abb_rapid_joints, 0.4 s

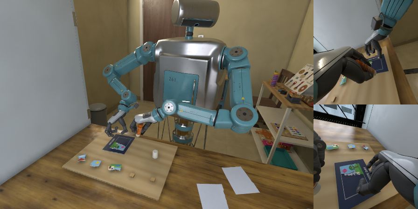R joints 38 58 -78 126 -2 -67 120, 413 -207 802, 20 35 -91, 89 -46 2, 24, tips 16 20 107, 16 74 108, 6 43 74. L joints 55 23 -82 110 33 -44 43, 373 -96 858, -9 -33 -94, -62 76 -21, 16, tips 15 -30 124, 23 -60 126, 6 -61 125. Torso joints 309. Base. Camera 925 339 1299, -79 -48 -39, -53 85 3
T_ROB_R: MoveAbsJ [38.4,58.4,-77.7,125.9,-2.4,-66.5,120.1], vmax, fine, tool0;
T_ROB_R: g_MoveTo 23.5;
T_ROB_R: Set_thumb [16.2,20.1,106.6];
T_ROB_R: Set_index [16.4,73.7,107.8];
T_ROB_R: Set_middle [6.3,43.5,73.9];
T_ROB_L: MoveAbsJ [54.9,22.8,-82.1,109.7,33.2,-44.4,42.8], vmax, fine, tool0;
T_ROB_L: g_MoveTo 15.9;
T_ROB_L: Set_thumb [15.5,-29.9,123.8];
T_ROB_L: Set_index [23.5,-60.5,125.6];
T_ROB_L: Set_middle [6.2,-61.1,124.8];
Set_torso [308.8];
Set_base [0.0,0.0,0.0];

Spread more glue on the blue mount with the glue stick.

T_ROB_R: MoveAbsJ [23.0,52.7,-74.0,128.0,-24.1,-83.4,148.5], vmax, fine, tool0;
T_ROB_R: g_MoveTo 23.3;
T_ROB_R: Set_thumb [16.1,19.9,106.6];
T_ROB_R: Set_index [16.0,73.7,107.7];
T_ROB_R: Set_middle [6.3,43.8,74.5];
T_ROB_L: MoveAbsJ [70.8,8.7,-93.9,93.7,56.5,-41.0,15.4], vmax, fine, tool0;
T_ROB_L: g_MoveTo 0.8;
T_ROB_L: Set_thumb [17.1,-52.9,115.9];
T_ROB_L: Set_index [21.4,-48.4,121.5];
T_ROB_L: Set_middle [6.0,-50.7,120.0];
Set_base [0.0,-0.2,0.0];
